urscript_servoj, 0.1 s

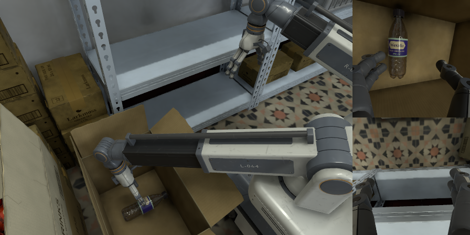R joints -23 106 71 0 -106 -67, 484 14 502, 0 0 -100, 0 100 0, 126, tips 0 -75 146, 12 74 147, -12 74 147. L joints 44 69 223 -6 -93 -41, 395 536 154, -36 -21 -91, -93 1 37, 88, tips 0 53 145, 12 -52 147, -12 -52 147. Torso joints 99. Camera -47 630 1072, 58 -34 -74, -50 -86 1
servoj([-0.4008, 1.8575, 0.071, -0.0004, -1.8587, -1.1703]) # right
rq_move(0) # right
set_thumb([0.000, -0.075, 0.146]) # right
set_index([0.012, 0.074, 0.147]) # right
set_middle([-0.012, 0.074, 0.147]) # right
servoj([0.7648, 1.2026, 0.223, -0.1013, -1.6178, -0.7164]) # left
rq_move(77) # left
set_thumb([0.000, 0.053, 0.145]) # left
set_index([0.012, -0.052, 0.147]) # left
set_middle([-0.012, -0.052, 0.147]) # left
set_torso([0.099])

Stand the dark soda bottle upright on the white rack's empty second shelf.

servoj([-0.4018, 1.8603, 0.071, -0.0003, -1.8613, -1.1691]) # right
servoj([0.7646, 1.2053, 0.222, -0.1018, -1.6207, -0.7167]) # left
set_thumb([0.000, 0.054, 0.146]) # left
set_torso([0.090])
